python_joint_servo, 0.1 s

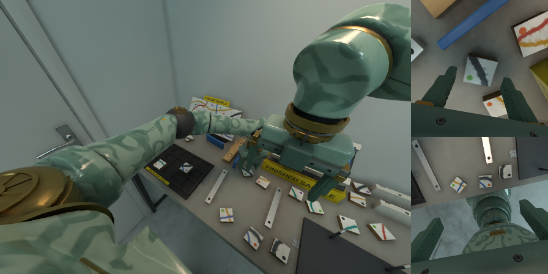R joints 124 10 -93 104 -95 103 -120, 347 24 308, 0 0 -100, 0 -100 0, 110. L joints 86 18 -97 65 -121 92 62, 565 122 47, -1 -1 -100, 67 -74 0, 64. Torso joints 360. Base. Head 36 39. Camera 128 50 548, 63 45 -63, 58 -81 0
right.servo_j([2.166, 0.166, -1.624, 1.809, -1.651, 1.803, -2.095])
right.gripper.move(0.110)
left.servo_j([1.499, 0.318, -1.694, 1.136, -2.114, 1.602, 1.089])
left.gripper.move(0.064)
torso.move(0.360)
base.move(0.000, 0.000, 0.000)
head.move(0.621, 0.683)

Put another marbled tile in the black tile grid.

left.servo_j([1.493, 0.314, -1.694, 1.128, -2.116, 1.597, 1.089])
